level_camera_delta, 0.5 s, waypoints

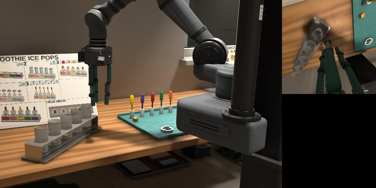R -151 319 1244, 0 100 0, 57 0 82, 43. Base. Camera 445, 0 23 97, 100 -2 0

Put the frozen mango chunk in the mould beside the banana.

R635567632500445500500 B500500500
